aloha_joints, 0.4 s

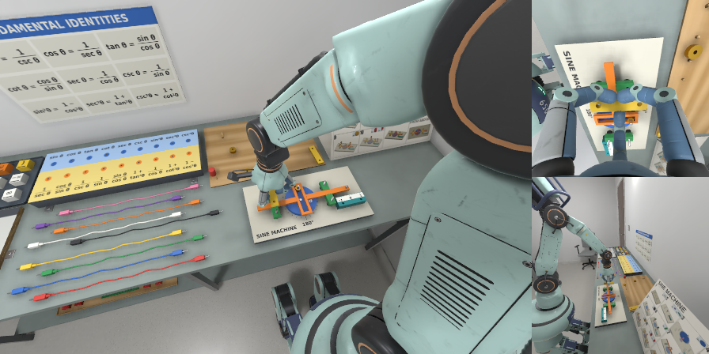R joints -18 7 125 -5 37 56, 335 115 87, 1 1 -100, 83 -55 1, 16, tips 0 -14 131, 7 0 132, -24 12 132. Torso joints 199. Base. Camera 44 193 635, 53 -13 -84, -24 -97 0
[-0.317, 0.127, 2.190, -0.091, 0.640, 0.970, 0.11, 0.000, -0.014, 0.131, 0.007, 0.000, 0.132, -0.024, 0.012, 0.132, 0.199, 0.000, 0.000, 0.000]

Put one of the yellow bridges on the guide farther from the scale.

[-0.310, 0.125, 2.234, -0.094, 0.602, 0.980, 0.01, 0.000, -0.013, 0.131, 0.001, 0.003, 0.130, -0.016, 0.009, 0.128, 0.199, 0.000, 0.000, 0.000]
